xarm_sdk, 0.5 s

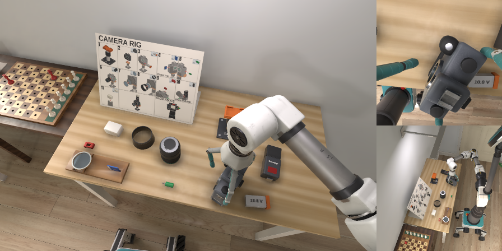R 387 -315 105, 0 0 -100, -49 -87 0, 138, tips 0 -49 200, 77 44 200, -77 44 200. Base. Camera 146 -202 767, 53 4 -85, 11 -99 2
arm.set_servo_cartesian([387.3, -314.8, 104.5, -179.9, -0.2, -29.5])
arm.set_gripper_position(671)
arm.move_thumb(0.0, -49.1, 199.5)
arm.move_index(76.9, 44.0, 200.0)
arm.move_middle(-76.9, 44.0, 199.9)
base.move(0.0, 0.0, 0.0)

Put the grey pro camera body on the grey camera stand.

arm.set_servo_cartesian([387.3, -314.6, 104.7, -179.8, -0.2, -29.5])
arm.set_gripper_position(474)
arm.move_thumb(0.0, -10.0, 190.4)
arm.move_index(13.0, 8.3, 199.8)
arm.move_middle(-13.7, 8.1, 199.3)
base.move(0.1, -0.1, 0.0)
